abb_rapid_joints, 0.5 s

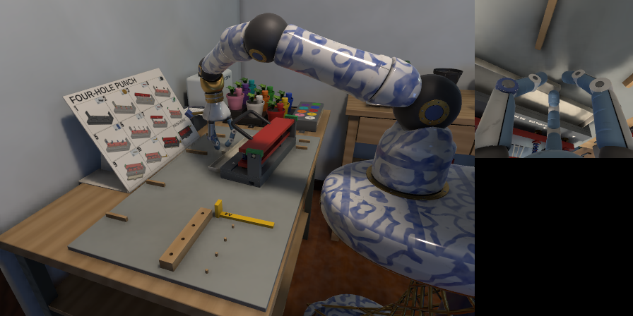R joints -5 66 -51 69 47 71 52, 588 -205 43, -8 1 -100, -13 -99 0, 27, tips 0 -20 147, 19 11 147, -19 11 146. Torso joints 520. Base. Camera 211 643 453, 31 -84 -45, -94 -34 -3
MoveAbsJ [-4.7,65.7,-50.8,68.7,46.7,70.7,52.0], vmax, fine, tool0;
g_MoveTo 26.5;
Set_thumb [0.0,-19.7,147.0];
Set_index [19.0,11.0,146.7];
Set_middle [-19.1,11.1,146.3];
Set_torso [519.7];
Set_base [0.0,0.0,0.0];

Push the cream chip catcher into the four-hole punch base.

MoveAbsJ [-2.3,69.6,-50.1,61.6,45.6,75.1,55.0], vmax, fine, tool0;
g_MoveTo 8.4;
Set_thumb [0.0,-10.2,147.0];
Set_index [10.0,5.7,146.8];
Set_middle [-11.9,7.1,147.1];
Set_base [0.1,0.0,0.0];
